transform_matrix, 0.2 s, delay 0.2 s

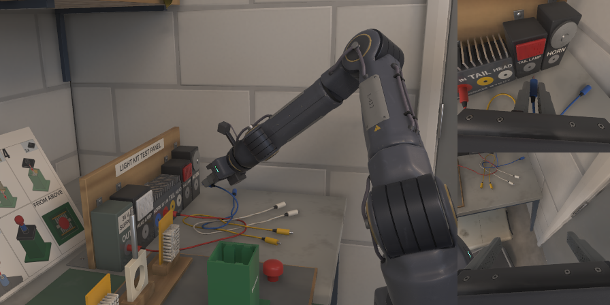R 431 -78 1165, 36 52 -78, 89 -43 13, 110. L 562 556 908, 53 60 -60, 75 -66 0, 12. Base. Camera -634 442 1318, 96 5 -27, 5 -100 -2
right matrix: 0.270 0.893 0.360 0.431 0.739 -0.432 0.517 -0.078 0.617 0.127 -0.777 1.165; gripper: 0.110
left matrix: 0.398 0.750 0.529 0.562 0.450 -0.662 0.600 0.556 0.800 -0.001 -0.600 0.908; gripper: 0.012
base: 0.000 0.000 0.000

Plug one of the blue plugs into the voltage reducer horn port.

right matrix: 0.269 0.893 0.361 0.431 0.739 -0.432 0.517 -0.078 0.618 0.127 -0.776 1.165
left matrix: 0.244 0.913 0.326 0.491 0.549 -0.407 0.730 0.574 0.799 0.001 -0.601 0.901; gripper: 0.000
